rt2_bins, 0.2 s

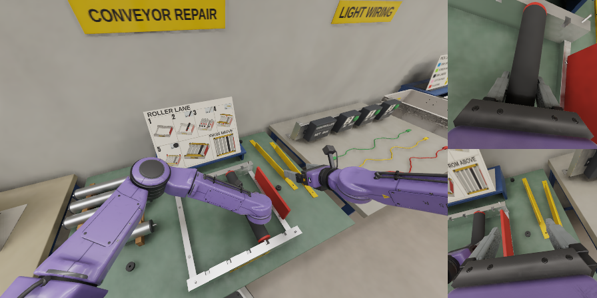R 514 -276 217, 72 26 -64, 34 -94 0, 94. L 473 -69 50, 57 15 -81, 42 -90 13, 54. Base. Camera 133 3 684, 72 3 -69, 4 -100 0

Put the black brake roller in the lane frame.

0 128 128 128 128 128 128 0 128 128 130 128 128 130 166 128 128 128
